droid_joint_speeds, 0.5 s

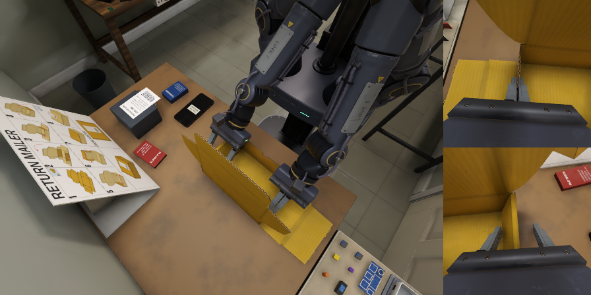R joints -64 63 -52 115 -41 -8 79, 514 -53 30, 62 -2 -79, -4 -100 0, 68. L joints -40 49 -46 120 -29 -18 39, 524 174 24, 62 -2 -79, -3 -100 0, 2. Torso joints 515. Base. Camera 713 164 643, -33 -33 -88, -68 74 -2

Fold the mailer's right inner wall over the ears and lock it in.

[0.00, -0.01, 0.00, 0.00, 0.00, 0.00, 0.00, 0.93, 0.00, 0.00, 0.00, 0.00, 0.00, 0.00, 0.00, 1.00, 0.000, 0.000, 0.000, 0.000]
